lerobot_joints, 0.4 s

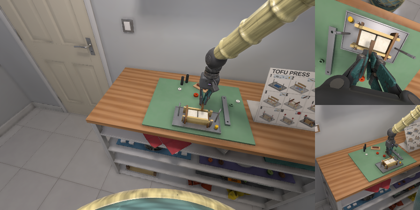R joints 144 13 11 110 -28 -38 34, 702 -212 138, 1 1 -100, 16 99 1, 8. Torso joints 648. Base. Camera 131 3 640, 72 3 -70, 5 -100 0
{"j1.pos": 143.9, "j2.pos": 12.9, "j3.pos": 11.3, "j4.pos": 110.5, "j5.pos": -28.0, "j6.pos": -37.8, "j7.pos": 33.7, "grip.pos": 7, "t1.pos": 648.3, "forward.pos": 0.0, "left.pos": 0.0, "turn_left.pos": 0.0}

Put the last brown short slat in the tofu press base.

{"j1.pos": 146.1, "j2.pos": 14.9, "j3.pos": 7.3, "j4.pos": 117.2, "j5.pos": -30.8, "j6.pos": -33.4, "j7.pos": 34.4, "grip.pos": 0, "t1.pos": 648.6, "forward.pos": -0.1, "left.pos": 0.0, "turn_left.pos": 0.0}
